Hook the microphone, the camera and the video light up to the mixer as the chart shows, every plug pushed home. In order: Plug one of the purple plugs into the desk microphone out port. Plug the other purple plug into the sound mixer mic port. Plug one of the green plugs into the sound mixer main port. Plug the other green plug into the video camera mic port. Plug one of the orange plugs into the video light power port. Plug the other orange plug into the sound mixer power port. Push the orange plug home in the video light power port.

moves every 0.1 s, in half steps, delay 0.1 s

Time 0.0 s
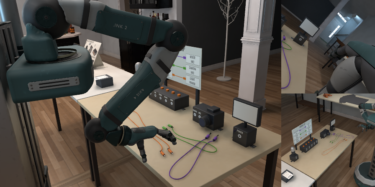C521 R509626439545588516585453522096t515488623i521606624m504606625e522529438

hold
Rm500498500
Ri498500500m500481499
Ri496500500m500456485
Ri495500500m501445462
Rm502458456
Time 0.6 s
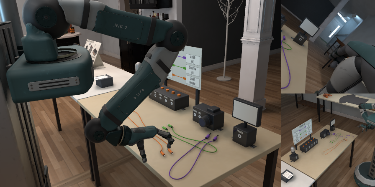C521 R509626439545588516585453522086t515488623i518605624m504573618e522529438

Ri498500500m502481468
Rm501495486
Rm501499494
Rt500501500i499499500m500500496
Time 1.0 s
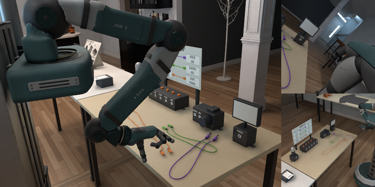C521 R509626439545588516585453522072t515488623i516605624m506543578e522529438

R508496494502504499500t500511501i499489501m500500497
R519490483506510498500t500514501
R536478467509522496500t500514499i500486496
R555466446515532496500t500511493i500487489
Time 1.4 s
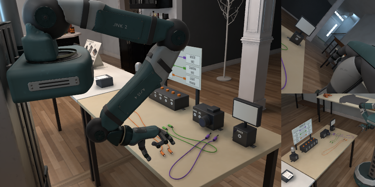C521 R512624437546587516586451516055t515499624i515594625m506543575e523528436

R565458429517538493500t500513485i501486483
R567454417518540490500t500511485i501489487
R560450407519542488500t501511489i502490493
R553450401517542488500t501512495i501490499
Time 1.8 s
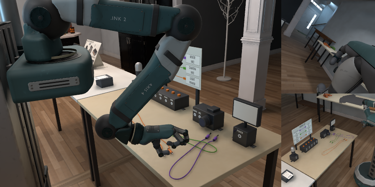C521 R526615422555582513583447486030t516515610i516577608m506543575e527519419

R545450396516540487500t501508498i501495500
R537450393515538485500t500503499i500495500
R525450391513538486500
R517448388513538486500
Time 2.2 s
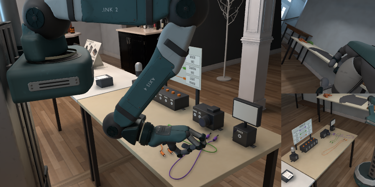C521 R535604400565575505570443457018t517524607i517569608m506543575e527508398

R508448388513536484500t501502500
R499450387511534485500t501503500
R491450388509534485500t500501500
R483450390508534483500t500501499i501497499m500500499
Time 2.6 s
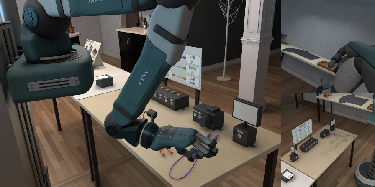C521 R537593376573568494550441436015t517525607i517567608m506543575e520497379

R478450392508532483500t500501500i500500499
R473454401506530484500i500501500
R474462420503524488500
R480474443502516490500m500500501
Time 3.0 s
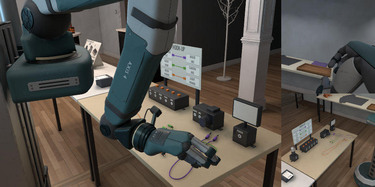C521 R533582355578560481527441424014t517526606i517567607m506543574e509488365

R488486468501510493500
R494494485
hold
hold
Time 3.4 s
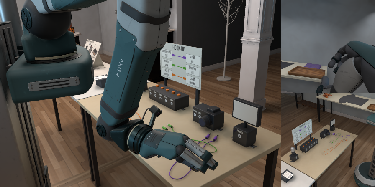C521 R531579349579557477520441422014t517527606i517568608m506543575e505485361

hold
B500500502
B501500507
B502500514
B502500522
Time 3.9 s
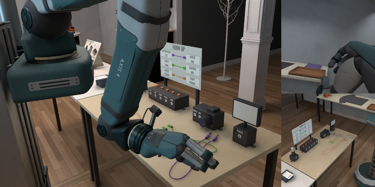C521 R531579350579557478521440422014t517526606i517568608m506543575e505485361

R501500502 B503500529
B504500535
B505500541
B505500548
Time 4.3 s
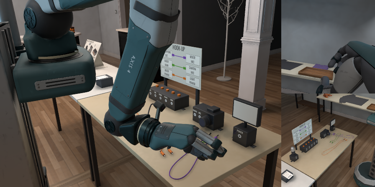C521 R538579360581557485528440425014t517526606i517568608m506543575e510485368

R501500502 B506500554
B507500559
B507500564
B508501569
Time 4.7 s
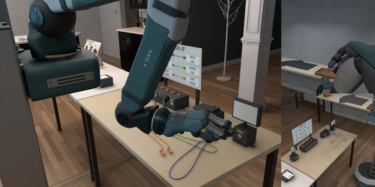C521 R547579379582557498540440430014t517526606i517568608m506543575e518485382

B508501574
B509501577
B509501580
B509501582
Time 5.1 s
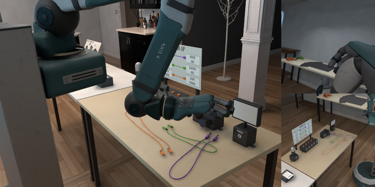C521 R554579407581557516554440441014t517526606i517568608m506543575e525485403

R501500502 B509501584
B510501586
B510501587
R499500503498500501500 B510501586
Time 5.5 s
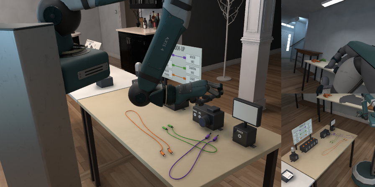C521 R555579440574557536567440456014t517526606i517568608m506543575e528485428

B510501586
R500498500500500500500 B510501586
R500500500 B509501584
B509501582
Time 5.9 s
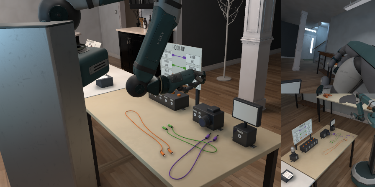C521 R547579473562557553576440475014t517526606i517568608m506543575e524485455

B509501579
B508501575
B508501571
B508501568
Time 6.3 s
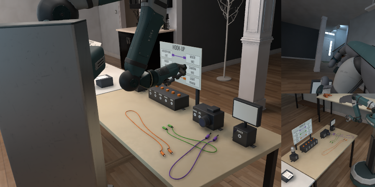C521 R533580500548557566580440493014t517526606i517568608m506543575e515485477

B507501563
R500500500 B506501558
B506501552
B505501546
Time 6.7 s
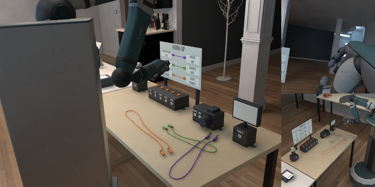C521 R518580518536557574580440508014t517526606i517568608m506543575e503485493

B504501539
B503501534
R502498499 B503501527
B502501520
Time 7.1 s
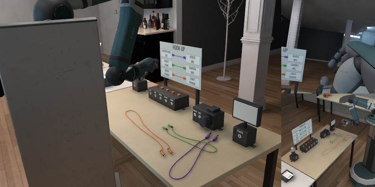C521 R507580528527557577579440517014t517526606i517568608m506543575e495485502

B501500512
R501500497500500500500
R501500497
hold
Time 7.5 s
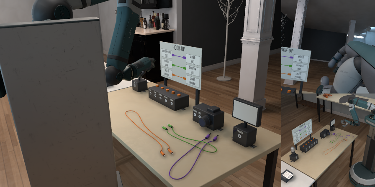C521 R504579530525557578578440519014t517526606i517568608m506543575e491485505

hold
R500502500
R500508500e500508500
R500516500e500516500
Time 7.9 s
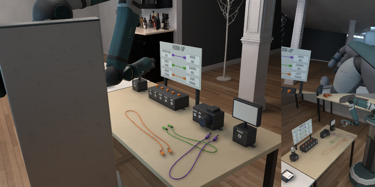C521 R504580530525557578578440519014t517526606i517568608m506543575e492485505

R500526500e500526500
R500536500e500536500
R500544500e500544500
R500550500e501552502
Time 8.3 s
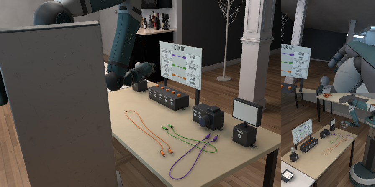C521 R504586530525557578578440519014t517526606i517568608m506543575e492491505

R500548500e503550501
R500544500e500544500
R500544500e500544500
R499544498e500544500
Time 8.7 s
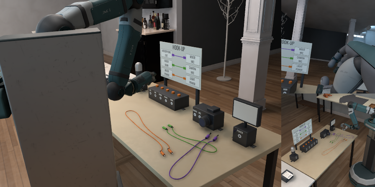C521 R504597530525557578578440519014t517526606i517568608m506543575e492501505

R500544500e500544500
R500544500e500544500
R500542500e500542500
R500538500e500538500
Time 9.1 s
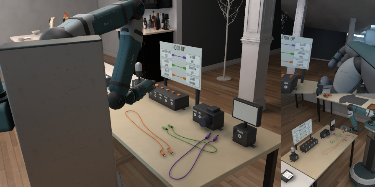C521 R504606530525557578578440519014t517526606i517568608m506543575e492511505

R500538500e500538500
R500538500e500538500
R499538498e500538500
R500536500e499536498
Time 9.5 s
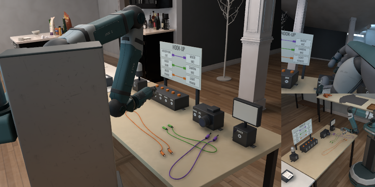C521 R504614530525557578578440519014t517526606i517568608m506543575e492519505

R500540500e499540498
R500546500e500546500
R500546500e500546500
R502544499e500546500
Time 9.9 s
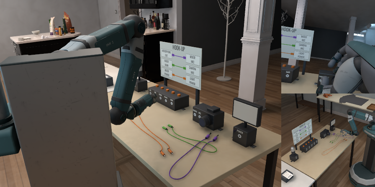C521 R504623530525557578578440519014t517526606i517568608m506543575e492528505

R500540500e500540500
R500540500e500540500
R500542500e500542500
R500542500e500542500
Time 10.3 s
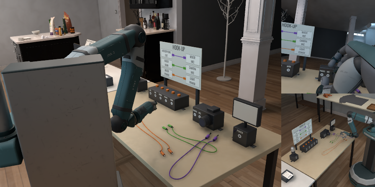C521 R504632530525557578578440519014t517526606i517568608m506543575e492537505

R500540500e500540500
R500534500e499534498
R500526500e498524496
R500516500e498514496
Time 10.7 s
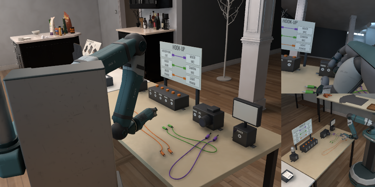C521 R504640530525557578578440519014t517526606i517568608m506543575e492545505

hold
hold
hold
hold
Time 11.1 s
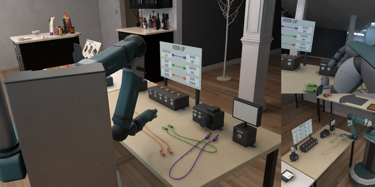C521 R504641530525557578578440519014t517526606i517568608m506543575e491547505

R504500498
R516498497497504503500
R537498495492508508500
R568494491485514515500
R594494486479520522500
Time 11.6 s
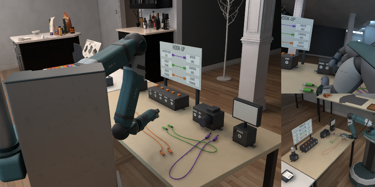C521 R508641530526560576580443518014t517526606i517568608m506543575e492543503

R614496482476522525500
R622502480477522527500
R626510479476522530500
R625516477477520532500
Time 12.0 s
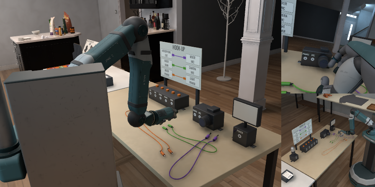C521 R530642527524575562591460513014t517526606i517568608m506543575e494527489

R625524477478518531500
R623530478480518530500
R616536476482516529500
R605536477485514526500
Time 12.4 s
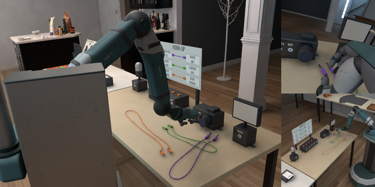C521 R555647523513587548599483504014t517526606i517568608m506543575e498524480

R581530481489510520500
R555520485493506514500
R527510491
R508504494498500501500
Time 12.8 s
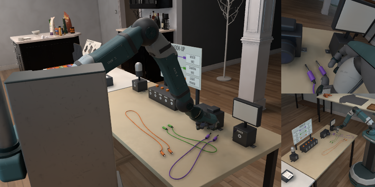C521 R572653520502592540600499497014t517526606i517568608m506543575e503530477

hold
R501500497500500500500
hold
R500504500
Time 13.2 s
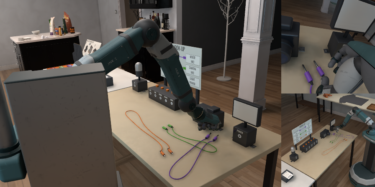C521 R573654519501592539600500497014t517526606i517568608m506543575e504530477

R501516508
R503530518500498500500
R506550530500496500500
R507564536500494500500
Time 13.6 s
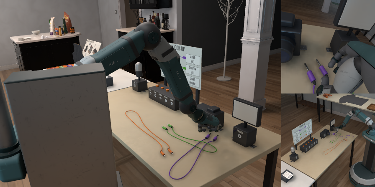C521 R574658521501592539600500498014t517526606i517568608m506543575e505533478

R505562533500494500500
R504548524
R500532515
R497524508500498500500
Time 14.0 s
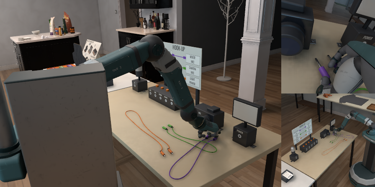C521 R575669528500592539600499501014t517526606i518567607m506543575e508545483

hold
R495520504
Rm500501500
hold
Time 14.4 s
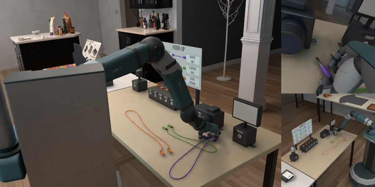C521 R575670528501592539600498502014t517526606i518567608m506543574e509547483

hold
R493512505
R492508508t501505500i500495500
R492508508
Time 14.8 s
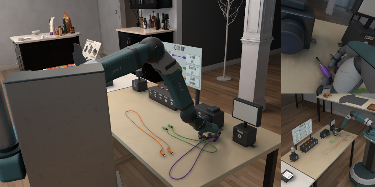C521 R576670527501592539600498503014t517526606i518567608m506544574e509547483

Ri500495500
Rt500502500i501495500
Ri501495500
Rt500502500i501495500
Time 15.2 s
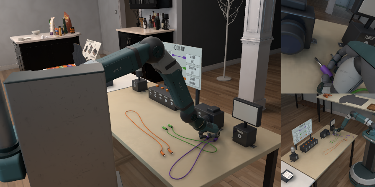C521 R575670528500592539600498502006t518531607i518561608m506544574e508547483

Rt499500500i500495500
Rt500501499i500498499
Rt501504497i501496497m500500497
Rt501508496i501494495
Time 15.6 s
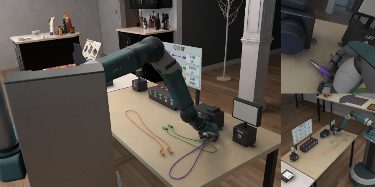C521 R575670528500592539600499502004t517532606i518558608m506544574e508547483

Rm500500497
R493500505t501508497i501492496m500500497
R493488503m500500497
R495466504m500500497
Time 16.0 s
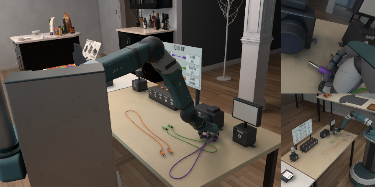C521 R575670528500592539600499502002t518533606i518558607m506544570e508546483

R499450503t501505497i501494497m500500497
R498464501t501503498i501496498m500500497
R498486501m500500497
Rt500503498m500500497
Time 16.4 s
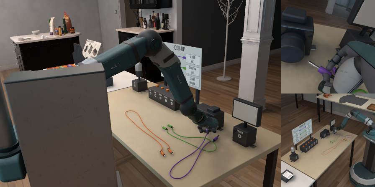C521 R574663528499592539600500502002t518533606i519558608m506544566e506540482

Rm500501498
R500500500
hold
R491500495m500500499
